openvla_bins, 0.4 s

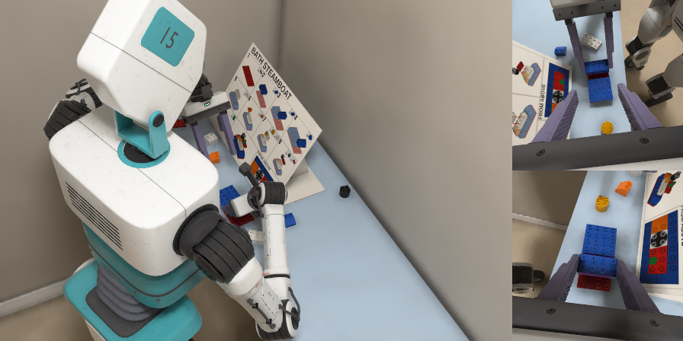R -48 95 1776, -33 15 93, 85 -37 36, 63. L -99 -41 1759, 27 92 30, -86 37 -36, 69. Base. Camera 1433, 2 -67 -74

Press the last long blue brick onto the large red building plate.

124 133 143 128 128 128 105 128 128 128 128 128 128 137 128 128 128
